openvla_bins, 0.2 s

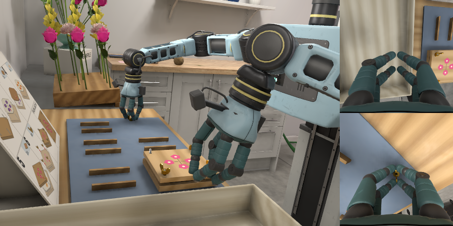R -150 10 1156, -9 96 28, 43 -22 87, 0, tips 19 -8 131, 19 7 131, -19 8 131, -19 -7 131. L 61 99 501, -41 87 27, -30 -41 86, 2, tips 19 9 131, 19 -9 131, -19 -9 131, -19 9 131. Base. Camera 376, 9 -96 -28

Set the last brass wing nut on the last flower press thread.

128 127 128 128 128 128 0 128 131 127 128 124 126 128 123 126 128 133 125 128 128 128 128 128 128 3 128 128 128 128 128 128 128 128 128 128 128 128 128 128 128
